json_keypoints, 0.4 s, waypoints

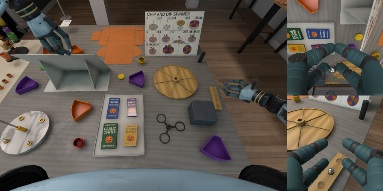R 542 -472 119, 79 46 -41, 50 -86 0, 21, tips 19 -18 131, 19 18 131, -19 19 131, -19 -19 131. L 557 327 338, 0 -26 -97, 100 0 0, 0, tips 19 6 131, 19 -7 130, -19 -18 131, -19 9 131. Base. Head 0 57. Camera 124 1 658, 54 0 -84, 0 -100 0
{"right": {"points": [446.9, -527.5, 167.9, 531.3, -454.9, 118.7, 551.8, -490.0, 118.8], "thumb": [18.6, -18.4, 131.1], "index": [18.6, 18.5, 131.3], "middle": [-18.6, 19.1, 131.0], "ring": [-18.6, -19.0, 130.9]}, "left": {"points": [556.7, 358.0, 453.6, 566.7, 326.8, 337.7, 546.7, 326.8, 337.7], "thumb": [18.6, 5.9, 130.6], "index": [18.6, -7.4, 130.1], "middle": [-18.6, -18.1, 131.2], "ring": [-18.6, 9.1, 131.3]}, "base": [0.0, 0.0, 0.000], "head": [-0.001, 0.994]}

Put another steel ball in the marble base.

{"right": {"points": [446.9, -528.2, 167.3, 531.2, -455.4, 118.3, 551.8, -490.7, 118.3], "thumb": [18.6, -18.9, 131.5], "index": [18.6, 17.6, 131.5], "ring": [-18.6, -19.5, 130.9]}, "left": {"points": [557.1, 356.9, 453.8, 567.0, 326.0, 337.8, 547.0, 326.0, 337.8], "thumb": [18.6, 3.3, 129.6], "index": [18.6, -4.1, 128.6], "middle": [-18.6, -13.4, 129.9], "ring": [-18.6, 3.5, 129.2]}, "base": [-0.9, 6.3, 0.034], "head": [-0.003, 0.994]}
